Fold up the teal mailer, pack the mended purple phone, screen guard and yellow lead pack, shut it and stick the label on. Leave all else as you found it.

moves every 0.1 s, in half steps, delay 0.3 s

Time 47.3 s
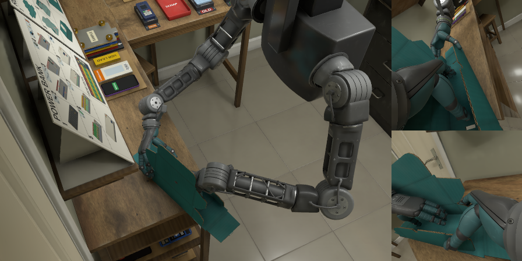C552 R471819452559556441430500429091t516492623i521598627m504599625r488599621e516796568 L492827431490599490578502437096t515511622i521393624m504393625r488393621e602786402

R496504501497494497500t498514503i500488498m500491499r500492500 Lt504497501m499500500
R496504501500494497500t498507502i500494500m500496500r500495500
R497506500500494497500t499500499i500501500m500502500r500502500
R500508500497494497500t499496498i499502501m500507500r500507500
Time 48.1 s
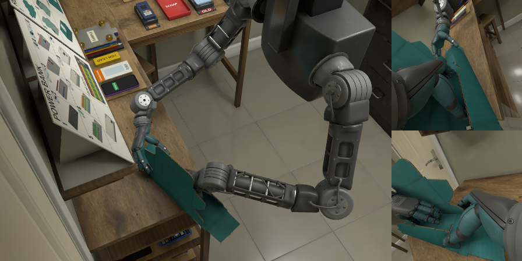C552 R466820456565552444434500424084t519495624i521594627m504594625r488596622e513794567 L492827431490599490578502437096t515511622i521393624m504393625r487392621e602786402

R500506500497492497500t497481492i500529483m500522492r500521492
R500504500499494496500t497490496i500517491m500509498r500508498 Lt503498500m500501501
R499502499499494496500t497487492i500518486m500512493r500509494
R499502499t498482484i500513489m500516488r500514490 Lm500502501
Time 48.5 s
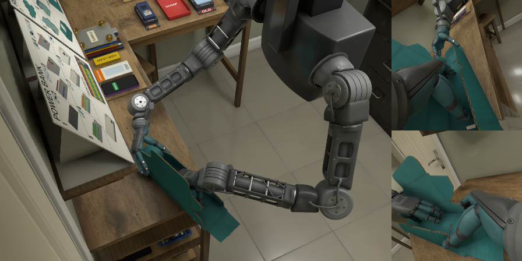C552 R466821456568549446438500422096t517488623i521602625m504604625r488606621e511794565 L492827431490599490578501437096t515511622i521393624m504392625r487392621e602786402

R500502500500498500500t495480478i500510492
R501502501500498500500t501492492m500510492
Rt502499499r500505495
Rt503500501r500503497 Lm501502500
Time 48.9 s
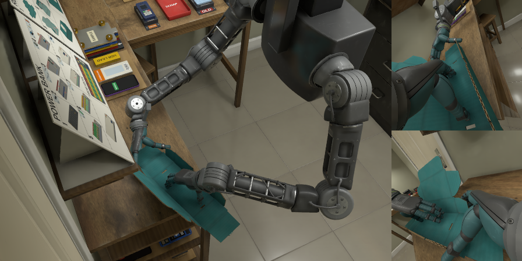C552 R466821455571547448441500419096t514466609i521628608m504624613r488623611e510793563 L492827431490599490578502437096t516511622i521393624m504392625r487392621e602786402

R500500503t501501501
hold
Lm500503501
hold
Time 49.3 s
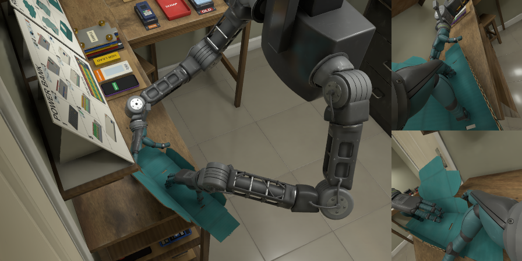C552 R466822455572547448442500419096t515463605i521629607m504630608r487630605e509793562 L492827431490599490578502437096t515511622i521393624m504393625r487392621e602786402

R499500501
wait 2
R503504503503502511500
R501508504509506522500
R503510506512506525500
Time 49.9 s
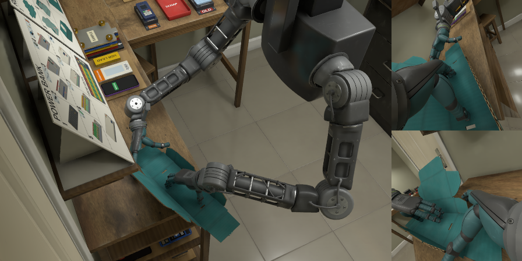C552 R465821455572547448442500419096t515464606i521629607m504630608r487631605e509792562 L492827431490599490578502437096t516512622i521393624m504393625r487392621e602786402

R503508506510506524500
R501510504509506525500
R501508504510504524500t500504504i500496504m500495504r500496504
R501502504507504515500t500502502i500499501m500499501
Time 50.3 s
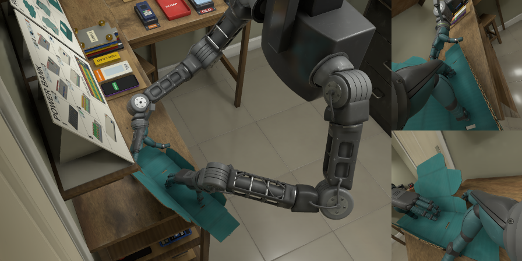C552 R465823456563558449439497421096t515464606i521629607m504630608r487631605e510793566 L492827431490599490578502437096t516512622i521393624m504393625r487392621e602786402

R500496506503504506500t500506504i500497502m500498501r500494505 Lm501503500
R501496504500504500500t500503503i500495504m500495504r500494504
R501494504499504499500t500507506i500490508m500489509r500494504
R501492504500504500500t500507506i500497503m500497503r500498502
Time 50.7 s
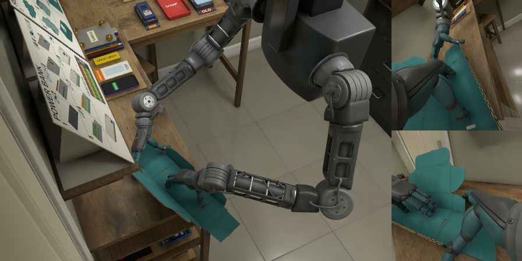C552 R464825457551571451437492423096t515466609i521627609m504628610r488628608e512794570 L492827431490599490578502437096t516512622i521393624m504393625r487392621e602786402

R500494506500504500500t500503502i500499500m500500499r500497502
R501496504500504500500t500502500i500500499r500498502 Lm500502501
R503496503499504499500t500503501i500498501m500499500r500497502
R504498501t500504502i500497502m500498501r500498502
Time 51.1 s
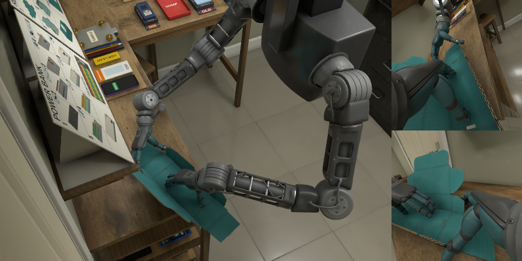C552 R464823457549571449435492425096t515473614i521620615m504621617r488621612e512794571 L492827431490599490578502437096t516512622i521393624m504394625r487392621e602786402

R504498501500504500500t501505503i500496503m500497502r500498502
R503496500t501506503i500495503m500497502r500498501
R504496501501504499500t501506502i500495502m500497502r500498501
Rt501506502i500495502m500497502r500498501
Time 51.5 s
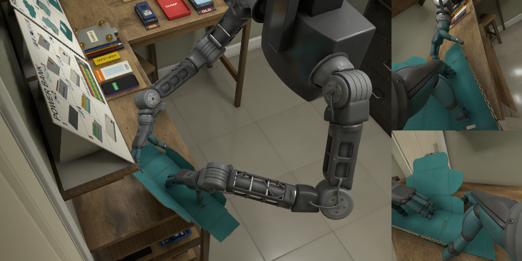C552 R464822458548570448433492427096t514476616i521620615m504621615r488618615e513794572 L492827431490599490578502437096t516512622i521393624m504394625r487392621e602786402

R504498501500504500500t501506503i500495503m500497502r500498501
R506498500t501506503i500495503m500497502r500498501
R508500497499502499500t502507502i500494503m500496502r500498502 Lm500501500
R507500496501502499500t501508502i500493503m500496502r500497502
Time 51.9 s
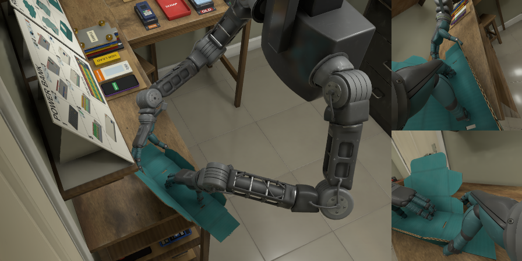C552 R465822458547570447431492428096t514483619i521615617m504618617r488616616e514795573 L492827431490599490578502437096t516512622i521393624m504394625r487392621e602786402

R508500494501504499500t501508502i500493503m500496502r500497502
R508500494t502508503i500494503m500496502r500497502
R508500494500502500500i500495502r500497502
R507500496t502507501i500494502m500497501r500497501
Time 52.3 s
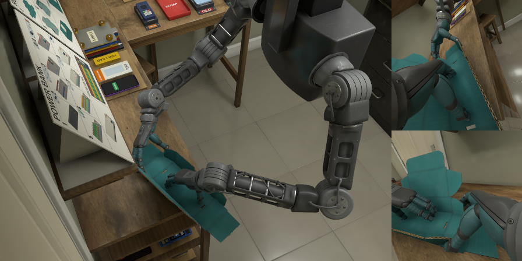C552 R465821457546570446429492430096t514489621i520610620m504613620r488613618e515795573 L492827431490599490578502437096t516512622i521393624m504394625r487392621e602786402

Rt502507501i501494502m500497501r500497501 Lm499500501
Rt502506501i501494502m500497502r500497501
Rt502514503i501482504m500485503r500493501
Rt501517503r500486501
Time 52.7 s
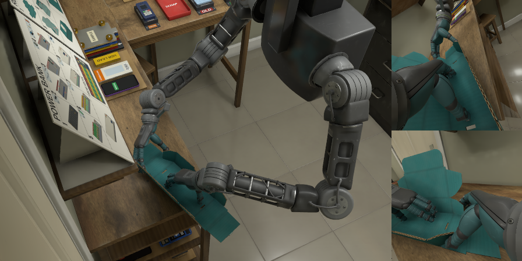C552 R466821457545570445428493431096t514495623i520605622m504609622r488609620e516795573 L492827431490599490578502437096t516512622i521393624m504394625r487392621e602786402

Rt501518501i500484502m500487501r499485500
Rt501514499m500493500
Rt501510499i500491500m500495500r500495500 Lm500499500
Rt501510498i500490499m500493500r500494500
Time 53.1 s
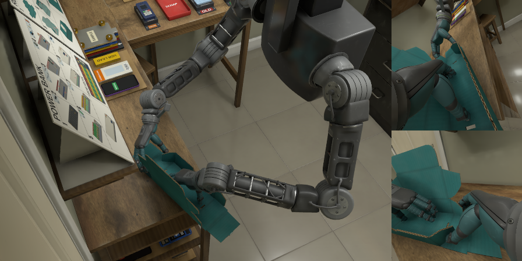C552 R466821456545570445428493431074t515506626i521593626m504596625r488600622e516796573 L492827431490599491578502437096t516512622i521393624m504394625r487392621e602786402

Ri500489499m500492500r500490500
Rt501504499i500490499m500492500r500488500
Rt501500500m500493500r500489500
Ri500493500m500495500r500492500
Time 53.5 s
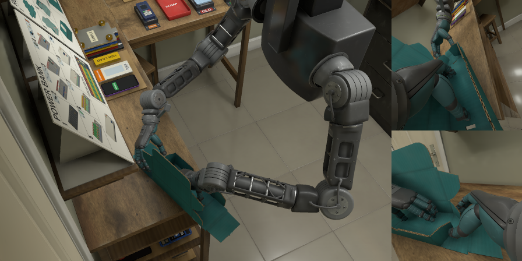C552 R466821456545570445428493431052t515519625i521585626m504587625r487589622e516796573 L492827431490599490578502437096t516511622i521393624m504394625r487392621e602786402

Rt501499500r500495500
Rm500498500r500496500
Rt500498500i501497500
hold
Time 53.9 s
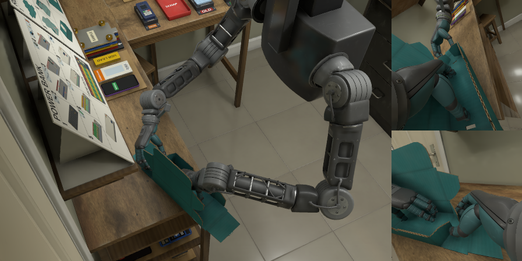C552 R466821456545570445428493431042t515521624i520579625m504577625r487575622e516796572 L492827431490599490578502437096t516511622i521393624m504393625r487392621e602786402

R504502499m500501500r500501500
R511500488500502500500t501495500i500501499m500504500r500506500
R517500480499502499500t501492500i500504499m500506500r500510500 Lm499499500
R524500476497502497500t501492500i500506500m500506500r500511500
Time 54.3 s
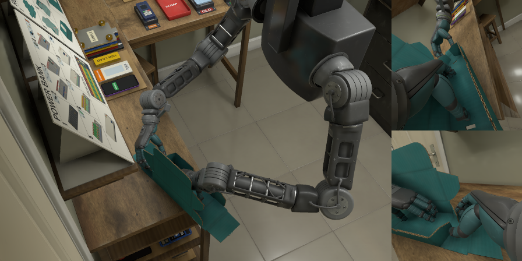C552 R466821456545570445428493431042t515520624i521578626m504576625r487571622e516796572 L492827431490599490578502437096t516511622i521393624m504393625r487392621e602786402

R528502477497500497500t501493500i501505500
R531502477496500496500t502495500
R532502475493500493500t502495500i501501500
R532502475493500493500
